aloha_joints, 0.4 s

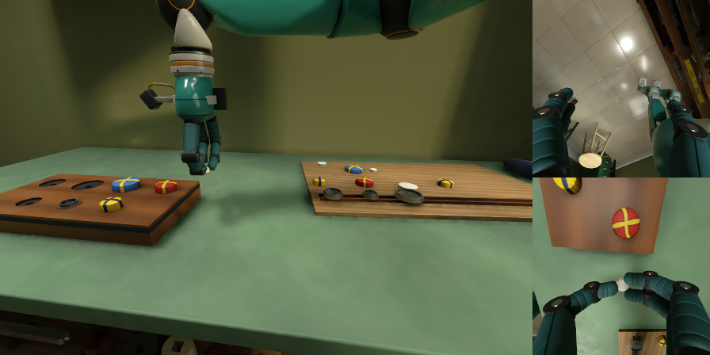R joints 93 65 -66 103 88 -88 99, 507 -204 74, 0 0 -100, 76 -65 0, 7, tips 0 -13 129, 12 11 131, -12 11 130. L joints -43 96 101 119 -61 115 -48, 272 425 312, 0 1 -100, 12 -99 -1, 126, tips 0 75 145, 12 -74 147, -12 -74 147. Torso joints 411. Base. Head -40 21. Camera 171 -60 199, 71 -60 -36, -64 -77 0
[-0.747, 1.673, 1.760, 2.075, -1.057, 2.011, -0.835, 1.00, 0.000, 0.075, 0.145, 0.012, -0.074, 0.147, -0.012, -0.074, 0.147, 1.624, 1.142, -1.160, 1.804, 1.532, -1.536, 1.733, 0.05, 0.000, -0.013, 0.129, 0.012, 0.011, 0.131, -0.012, 0.011, 0.130, 0.411, 0.000, 0.000, 0.000, -0.698, 0.368]

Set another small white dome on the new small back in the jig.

[-0.749, 1.672, 1.756, 2.076, -1.059, 2.008, -0.837, 1.00, 0.000, 0.075, 0.145, 0.012, -0.074, 0.147, -0.012, -0.074, 0.147, 1.721, 0.838, -1.187, 1.531, 1.482, -1.578, 1.856, 0.00, 0.000, -0.009, 0.128, 0.012, 0.007, 0.128, -0.012, 0.007, 0.129, 0.411, 0.000, 0.000, 0.000, -0.697, 0.368]
